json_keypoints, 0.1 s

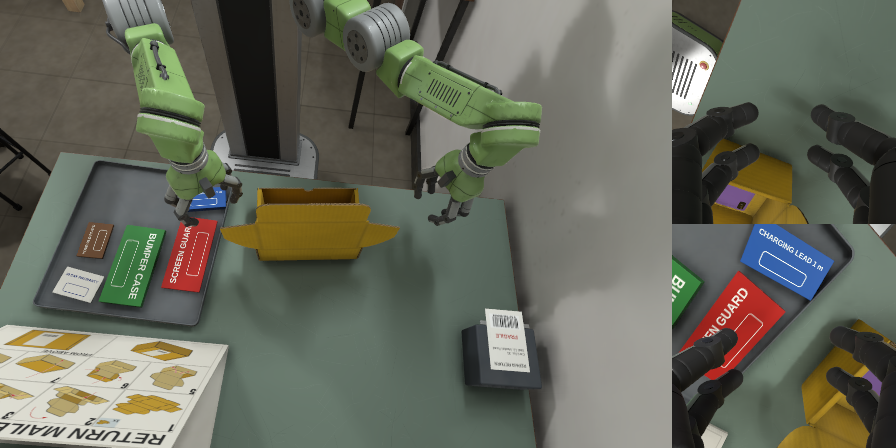R 492 22 117, 1 1 -100, -66 75 0, 70, tips 19 -43 147, 18 43 146, -18 43 147, -18 -43 147. L 442 473 124, 2 -14 -99, 86 51 -6, 39, tips 18 28 147, 18 -28 147, -18 -28 147, -18 28 146. Base. Camera 825 229 808, -41 6 -91, -7 99 10
{"right": {"points": [490.8, 21.6, 236.9, 521.3, -11.6, 116.9, 462.0, 56.1, 116.9], "thumb": [18.8, -42.8, 147.0], "index": [18.4, 43.1, 146.5], "middle": [-18.4, 43.2, 146.7], "ring": [-18.4, -43.0, 146.7]}, "left": {"points": [440.1, 490.5, 242.7, 467.9, 488.5, 122.2, 416.9, 458.1, 125.6], "thumb": [18.2, 27.8, 146.8], "index": [18.4, -27.6, 146.8], "middle": [-18.4, -27.9, 146.5], "ring": [-18.4, 28.0, 146.4]}, "base": [0.0, 0.0, 0.000]}

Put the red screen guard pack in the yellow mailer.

{"right": {"points": [504.5, 8.7, 233.2, 526.3, -30.8, 113.2, 484.6, 48.7, 113.1], "thumb": [18.8, -42.6, 147.0], "index": [18.4, 43.3, 146.5], "middle": [-18.4, 42.9, 146.7], "ring": [-18.4, -43.4, 146.6]}, "left": {"points": [439.8, 490.4, 242.2, 467.8, 488.7, 121.7, 416.4, 458.0, 125.2], "thumb": [18.2, 27.7, 147.0], "index": [18.4, -28.2, 147.1], "middle": [-18.4, -27.8, 146.6], "ring": [-18.4, 28.0, 146.3]}, "base": [0.1, -0.1, 0.000]}
